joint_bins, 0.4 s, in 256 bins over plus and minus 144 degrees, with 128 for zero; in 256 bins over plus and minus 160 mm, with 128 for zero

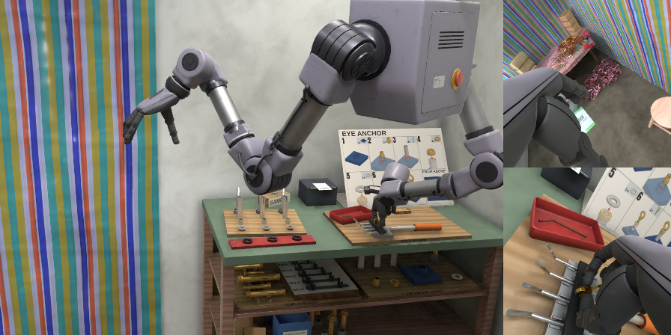R joints -37 0 106 -37 -50 69, 228 -343 38, 0 0 -100, 65 -76 0, 4, tips 15 33 107, 22 58 109, 5 45 62, -12 43 56, -28 40 50. L joints 26 2 115 -26 -109 32, 507 353 382, 5 0 -100, -68 -73 -4, 96, tips 15 12 123, 26 -105 124, 5 -106 125, -16 -106 122, -40 -102 103. Torso joints 766. Base. Camera -596 1169 704, 65 -70 -28, -73 -69 3

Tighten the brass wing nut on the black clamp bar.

125 132 133 136 133 114 18 127 118 131 129 138 132 128 128 128 128 128 128 128 128 128 128 128 128 128 128 128 255 128 128 128 128 128 128 128 128 128 128 128 128 128 128 128 128 128 128 128
